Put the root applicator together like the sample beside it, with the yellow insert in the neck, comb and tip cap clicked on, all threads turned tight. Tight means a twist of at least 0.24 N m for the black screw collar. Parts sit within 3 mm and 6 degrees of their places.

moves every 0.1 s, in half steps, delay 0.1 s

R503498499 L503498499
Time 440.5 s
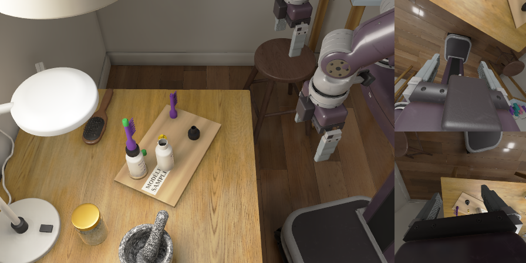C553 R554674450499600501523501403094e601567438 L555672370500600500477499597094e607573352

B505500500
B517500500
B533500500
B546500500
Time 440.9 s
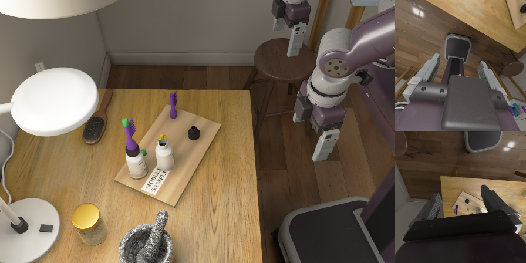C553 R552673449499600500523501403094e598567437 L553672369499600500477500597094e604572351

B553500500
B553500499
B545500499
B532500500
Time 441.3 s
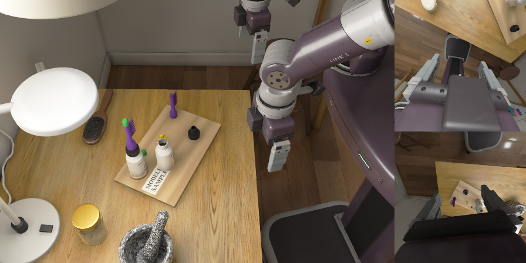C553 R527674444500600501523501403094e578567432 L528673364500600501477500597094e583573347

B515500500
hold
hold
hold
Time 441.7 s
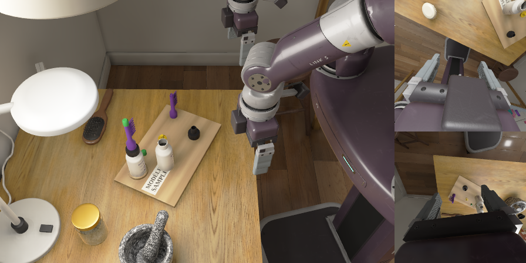C553 R523674443499600500522501403094e570567430 L524672363499600500477499597094e576572345

hold
hold
hold
hold
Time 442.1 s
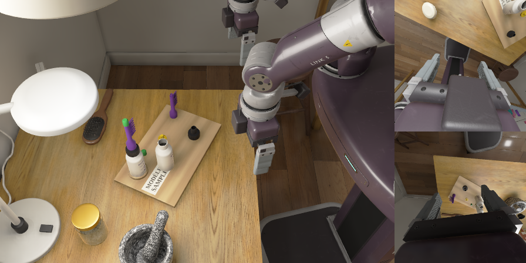C553 R523674443500600500523501403094e570567431 L523672363500600500477500597094e575573345

L504498499
hold
R501500498500500500496
R483516494500496500500 L490524503502502505500
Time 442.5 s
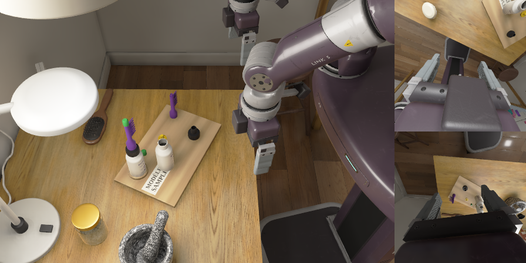C553 R523674443499600500523501403094e570567430 L524672363500600500477500597094e575573345

R464538489500490500493 L477554511504506512495
R446558485500484500500 L460576517506512519500
R435568481500478500491 L445588523508516526500
R431574480499472502500 L436590526509518533500
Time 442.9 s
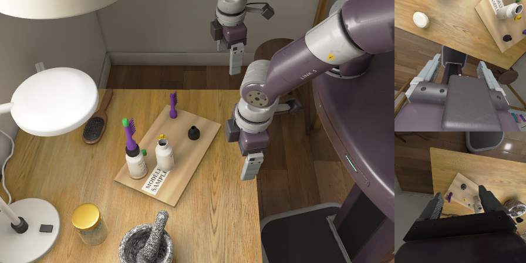C553 R514683440500600500531500405074e559571432 L517685366490599504483495598089e569576347

R431574480499470502490 L430586528510518538495
R431574480499468502500 L427578531509520541500
R431574480499466502490 L422572534509522546496
R433576478499464504500 L419566537509524552500
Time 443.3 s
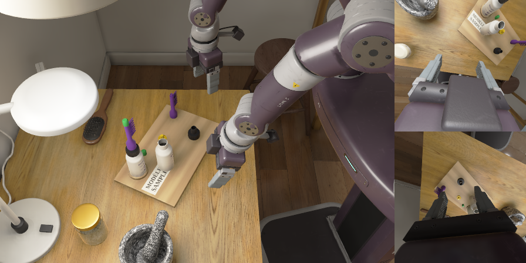C553 R497701436501600500554500416055e533586432 L499704373462591514502486599080e554592353

R433576478499464504491 L418562541508524554500
R433574480501466503500 L430552543506526553500
R433574480501466503492 L442544549505532551495
R435574479499468502500 L456540557506536549500
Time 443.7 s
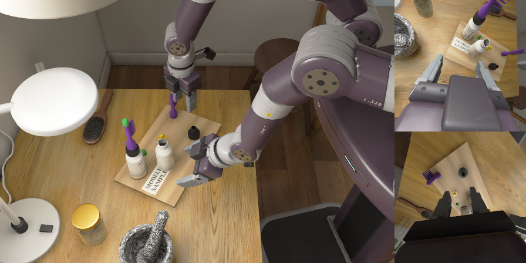C553 R484716432501600500572500430037e522598430 L485716381438574526524486596075e545606357

R437576480499472504495 L467540563506538549496
R441574481499476504500 L479546565507538545500
R448570486499480502500 L490552562509534541500
R465556490499488502500 L498546548508526532500
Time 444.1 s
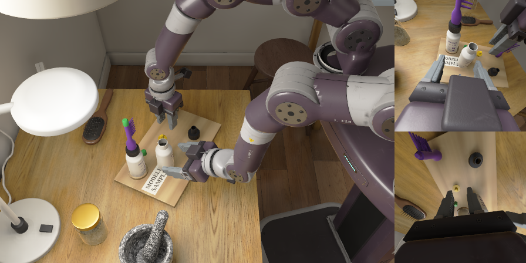C553 R470732428501600500584499445033e511616428 L477725395427550546551495586071e539627360

R485538495501494503500 L503534529505518521500
R497518497 L506520513
R501504498
R503498499499500502500
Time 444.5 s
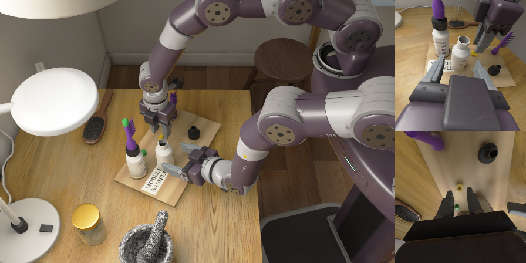C553 R467739428500600500586500449033e508626427 L477732400427540555560500580071e537643361

hold
hold
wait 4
R503496499 L503496499
R503496497
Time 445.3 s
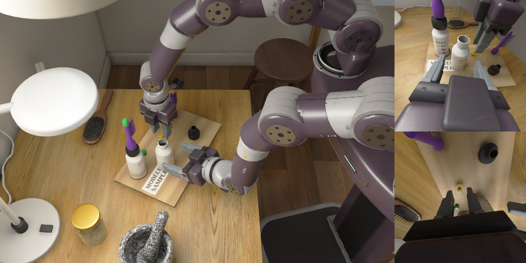C553 R467739428500600500586500449033e508626427 L477732400427540556560500580071e537643361

hold
hold
hold
R502514501 L489504507501500503500
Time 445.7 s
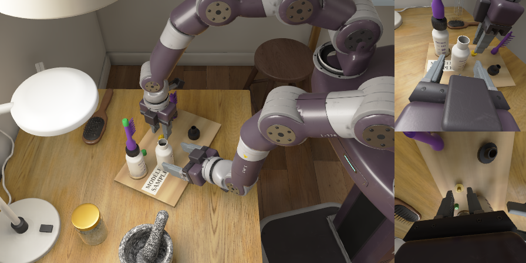C553 R467739427500600500586500449033e508626427 L477732400427540556560500580071e537643361

R501530503 L477510517
R499534502 L470514523
R500524500 L471514522
R503510499 L478510515
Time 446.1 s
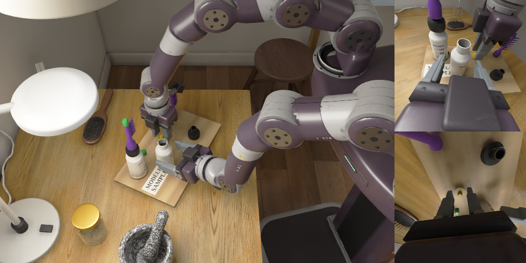C553 R467746428500600500586500449033e507632427 L471735405427539556561500580071e537649363

L486506510
L494502504
hold
hold
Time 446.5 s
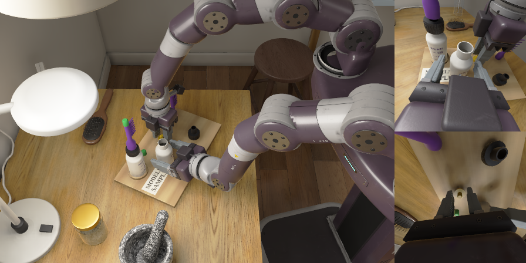C553 R467746428500600500586500449033e507632427 L469736406427539556560500580071e536651364

R501498498500500500468 L503498499500498500472
hold
hold
hold
hold
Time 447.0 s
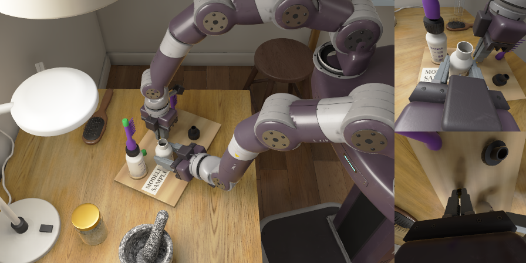C553 R467746428500600500586500449010e507632427 L469736406426539555560500580047e537651364

L503496499502500501496
hold
hold
R503468499499494502500 L509486499
R503438497499488502500 L520474499
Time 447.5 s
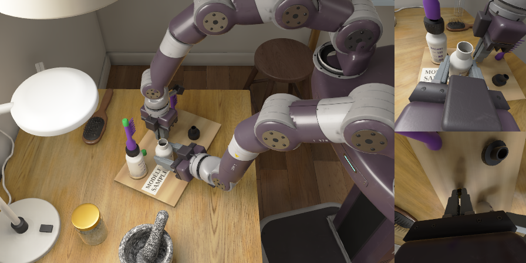C553 R467746428500600500586500450010e507632427 L469736406426538555560499580047e537651364

R510412489500478500500 L541474498
R520402480501468498500 L558486497
R529400468500458500500 L563500497
R539406457500452500500 L558510499
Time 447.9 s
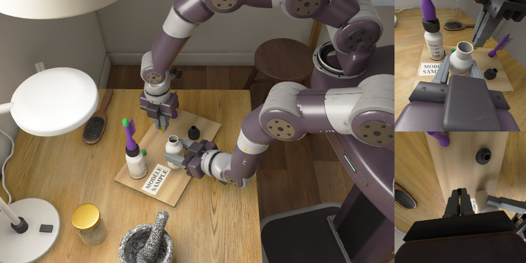C553 R470725424498600500596501471010e513612425 L480732406426538555560500580047e539644366

R548420443501452498500 L537518498
R558436434501454498500 L515518499
R561464430499460497500 L504512499
R557488435499470497500
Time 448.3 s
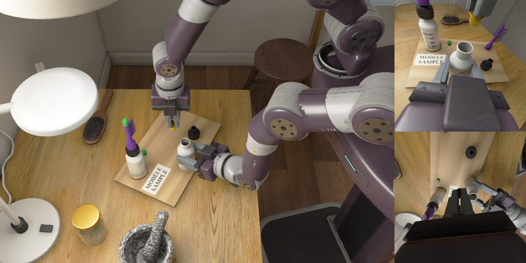C553 R481712411499600500600501503010e522599417 L484736406426538556560499580047e541647367

R538510458498482499500
R517524481500492500500
R504518495
R503506499
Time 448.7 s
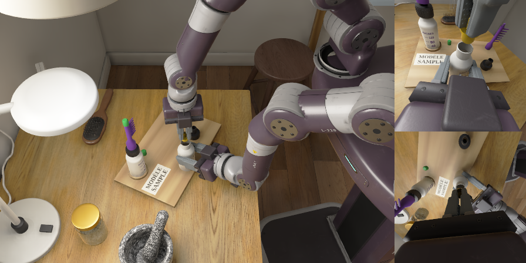C553 R486715405499600500599501512010e523600413 L484736406426538555560499580047e541647367

hold
hold
hold
hold
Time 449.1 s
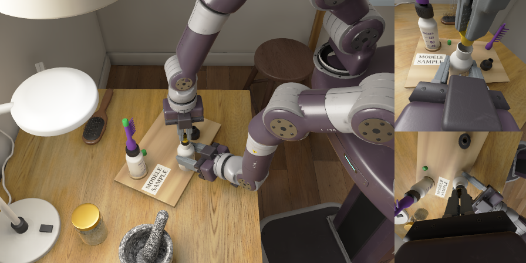C553 R486715405499600500599501512010e523600413 L484736406426538555560500580047e541647367

hold
R502504501 L501498498497500501500
R502510501
R502514501
R503516499
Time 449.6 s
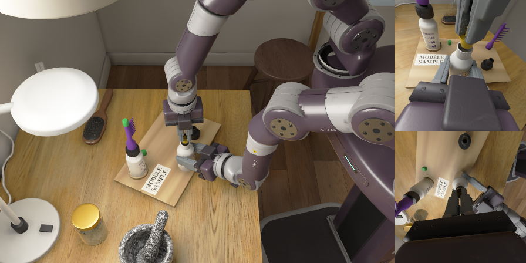C553 R486717406499600500599501512010e522601413 L484736406426539555560501580047e541647368

R503516499
R503512499
R503508499 L503498499
R503506499500500500523
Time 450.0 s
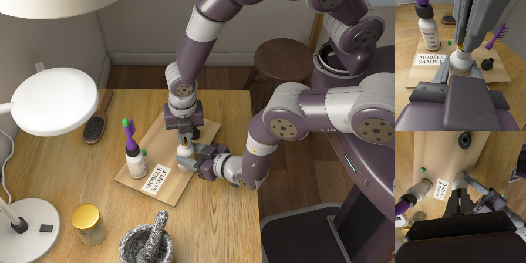C553 R486720406499600500599501512010e520603413 L484736406426539555560501580047e541647368

hold
hold
hold
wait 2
R504470508500494500500
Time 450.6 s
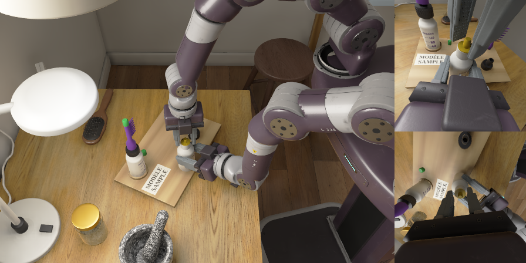C553 R486721406499600500599501512033e520604413 L484736406426539555560501580047e541647368

R505450521500486500508
R512476549500468500500
R519520577500448500507
R518550587500436500500
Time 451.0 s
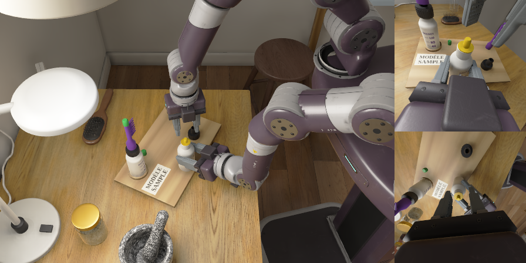C553 R488718416499600499594501535048e522600420 L485736406426538555560501580047e541647368

R516564580500432500505
R515572565502438501500
R514570550501448503500
R510556531501466503500
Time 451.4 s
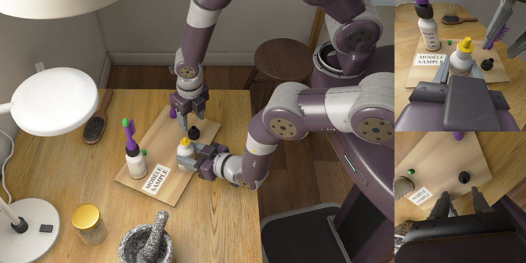C553 R490733430500600499569501572053e516611430 L484736406426539555560501580047e541647368

R508538513502484501500
R503518503502494501500
hold
hold
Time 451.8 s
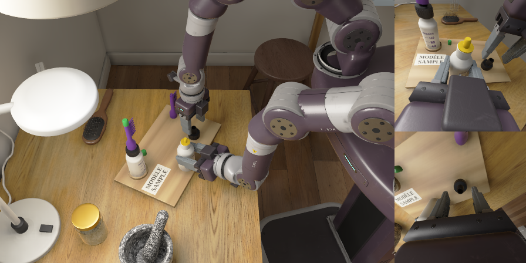C553 R491738432500600499563501577053e514615431 L484736406426539555560501580047e541647368

R503498499
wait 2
R503516499
R502534501
R502542501
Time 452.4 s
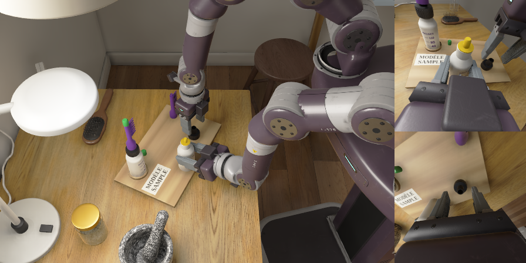C553 R491741432499600500564501577053e513619431 L484736406426539555560501580047e541647368

R503542499
R503534499501500503500
R503524499
R503510499
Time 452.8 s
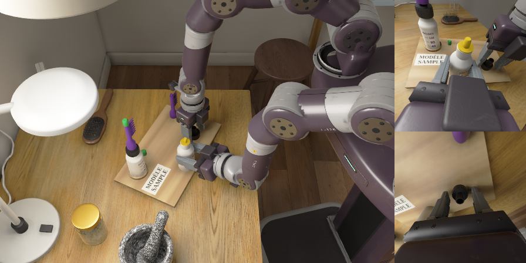C553 R491749433499600500564501577053e511626431 L484736406426539555560501580047e541647368

hold
hold
R503498499500500500470
hold
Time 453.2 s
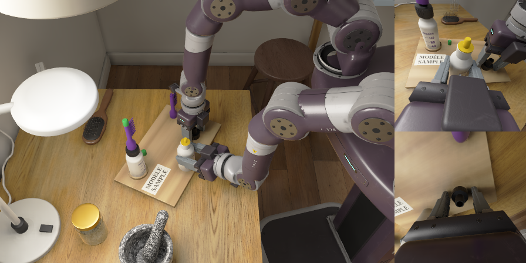C553 R491750433499600500564501577053e511626431 L484736406426539555560501580047e541647368

hold
hold
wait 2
R501470498500496500500 L503498499501500498500
R500440494500490500500
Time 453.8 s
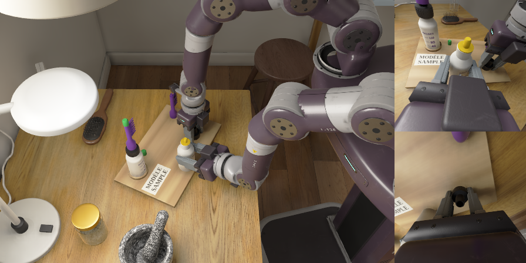C553 R491750433499600500563501577035e511626431 L484736406426539555560501580047e541647368

R498418482500478500500
R496408469500468500500
R492406457501458498500 L501498498
R490410445501452498500
